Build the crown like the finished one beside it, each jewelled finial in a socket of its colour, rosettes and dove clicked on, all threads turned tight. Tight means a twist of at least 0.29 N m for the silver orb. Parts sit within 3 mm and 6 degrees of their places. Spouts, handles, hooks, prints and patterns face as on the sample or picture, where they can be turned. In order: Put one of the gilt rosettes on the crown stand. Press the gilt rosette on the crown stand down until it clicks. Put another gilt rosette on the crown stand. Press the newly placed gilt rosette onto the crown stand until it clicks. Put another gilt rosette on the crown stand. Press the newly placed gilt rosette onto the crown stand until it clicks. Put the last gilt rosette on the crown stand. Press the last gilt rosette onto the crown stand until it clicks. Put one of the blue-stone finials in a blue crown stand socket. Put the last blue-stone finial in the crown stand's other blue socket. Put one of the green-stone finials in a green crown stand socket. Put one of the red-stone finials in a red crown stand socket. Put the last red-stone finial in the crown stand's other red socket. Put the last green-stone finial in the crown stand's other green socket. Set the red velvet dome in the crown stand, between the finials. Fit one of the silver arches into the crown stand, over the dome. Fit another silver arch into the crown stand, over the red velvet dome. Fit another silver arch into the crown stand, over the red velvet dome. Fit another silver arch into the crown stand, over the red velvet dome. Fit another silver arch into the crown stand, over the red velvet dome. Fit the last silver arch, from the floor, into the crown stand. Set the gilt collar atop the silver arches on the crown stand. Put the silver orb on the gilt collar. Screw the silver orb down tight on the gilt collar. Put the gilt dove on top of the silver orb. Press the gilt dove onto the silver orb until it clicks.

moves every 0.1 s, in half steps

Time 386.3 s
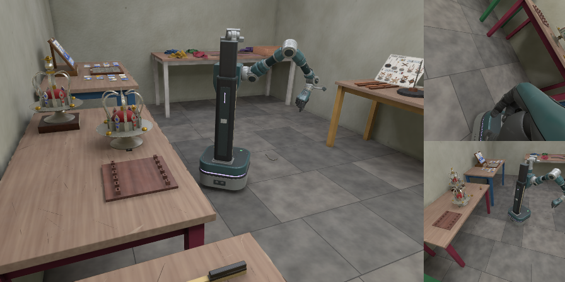C524 R667656749490598514441505420012t515528624i515566626m506543574r490540566l479539560e629549746

R498504502
R498512502e504516500
R498520500e502526500
R498528500e502534500
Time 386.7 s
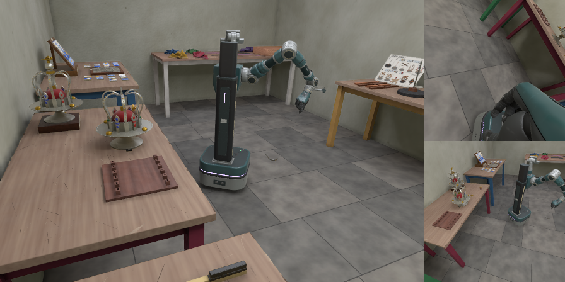C524 R667659749490598514441505420012t515528624i515566626m506543574r490540566l479539560e629552746

R498534502e504540500
R498544502e506546500
R500552502e510550501
R500548500e510548501
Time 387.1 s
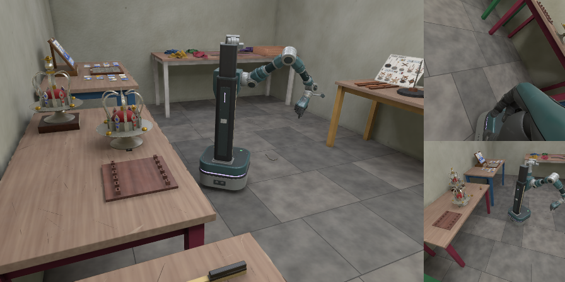C524 R667669749490598514441506420012t515528624i515566626m506543574r490540566l479539560e630561746

R498540500e506544500
R498538502e504542500
R498536502e502542500
R500538502e502544500
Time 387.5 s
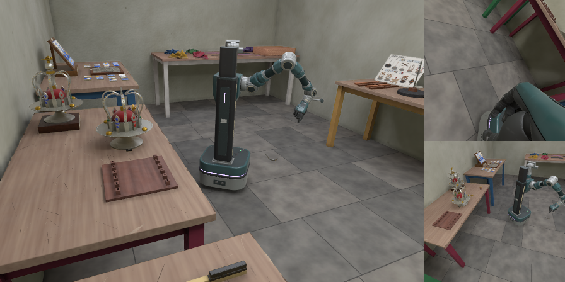C524 R667678749490598514441505420012t515528624i515566626m506543574r490540566l479539560e630570746

R500540500e504546500
R498540500e504544500
R498538500e502542500
R498540502e504544500
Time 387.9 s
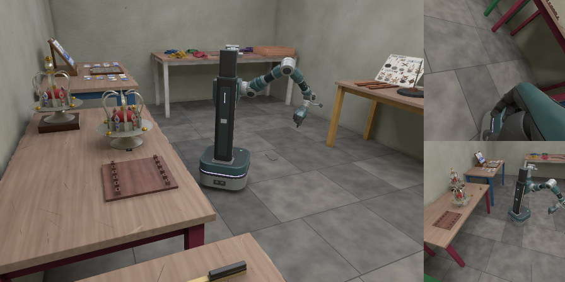C524 R667686749490598514441505420012t515528624i515566626m506543574r490540566l479539560e630579746

R500538502e504544500
R500540502e504544500
R498540500e504544500
R498538500e504542500
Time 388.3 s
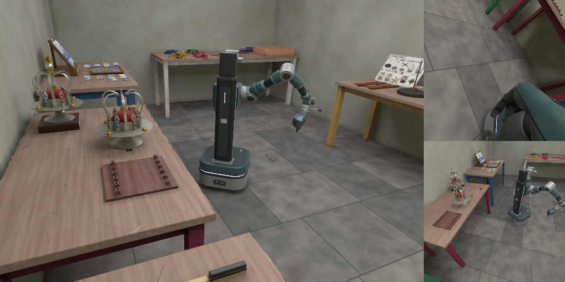C524 R667697749490598514441505420012t515528624i515566626m506543574r490540566l479539560e630588746

R500536500e504540500
R500536502e504540500
R498536502e502540500
R498536502e502542500
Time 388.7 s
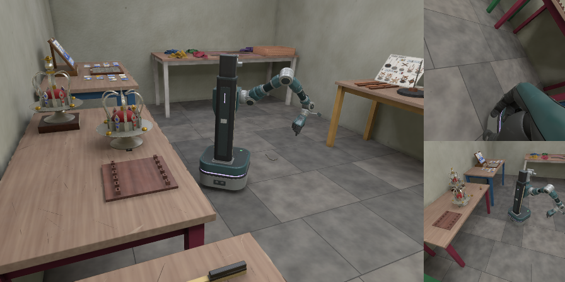C524 R667704749490598514441505420012t515528624i515566626m506543574r490540566l479539560e630596746

R500538500e502542500
R500542500e504544500
R498540500e504544500
R498536502e502542500
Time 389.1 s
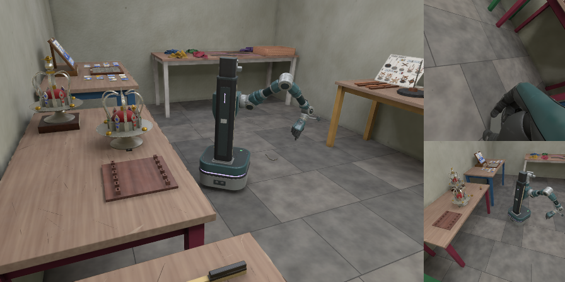C524 R667713749490598514441505420012t515528624i515566626m506543574r490540566l479539560e630605746

R500536502e502542500
R500540500e504544500
R498540500e504544500
R498534502e500540500
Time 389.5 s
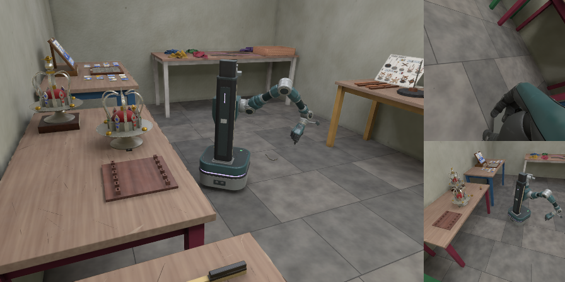C524 R667721749490598514441505420012t515528624i515566626m506543574r490540566l479539560e630614746

R500524502e496536500
R500516500e498526500
R500508500
hold
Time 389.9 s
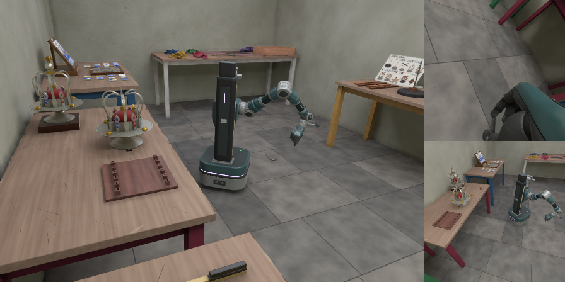C524 R667725749490598514441505420012t515528624i515566626m506543574r490540566l479539560e629618745

hold
hold
R500506526498484498500t500499500i500498499
R504512552498468498500t501500500i500496499
